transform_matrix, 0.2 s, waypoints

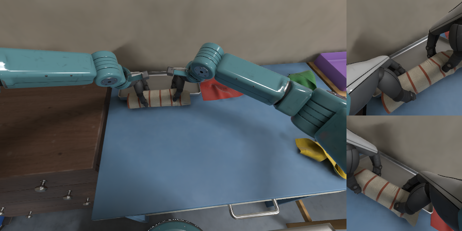R 600 -55 812, -13 31 -94, 99 -1 -14, 27, tips 16 21 125, 22 61 125, 4 63 126. L 600 51 805, -14 -30 -94, -99 2 14, 40, tips 13 -9 125, 22 -64 126, 4 -64 126. Base. Head -6 54. Camera 178 -7 1261, 58 -6 -81, -10 -99 0
right matrix: 0.057 0.990 -0.130 0.600 0.950 -0.014 0.313 -0.055 0.308 -0.141 -0.941 0.812; gripper: 0.027; thumb: 0.016 0.021 0.125; index: 0.022 0.061 0.125; middle: 0.004 0.063 0.126
left matrix: 0.019 -0.990 -0.138 0.600 -0.952 0.024 -0.305 0.051 0.305 0.137 -0.942 0.805; gripper: 0.040; thumb: 0.013 -0.009 0.125; index: 0.022 -0.064 0.126; middle: 0.004 -0.064 0.126
base: 0.000 0.000 0.000
head: -0.100 0.948

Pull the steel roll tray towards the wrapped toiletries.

right matrix: 0.056 0.989 -0.134 0.596 0.951 -0.012 0.309 -0.055 0.304 -0.145 -0.941 0.806; gripper: 0.012; thumb: 0.016 0.034 0.122; index: 0.020 0.055 0.124; middle: 0.004 0.057 0.124
left matrix: 0.022 -0.989 -0.146 0.596 -0.952 0.023 -0.305 0.051 0.305 0.146 -0.941 0.802; gripper: 0.025; thumb: 0.016 -0.028 0.123; index: 0.021 -0.055 0.124; middle: 0.005 -0.060 0.125
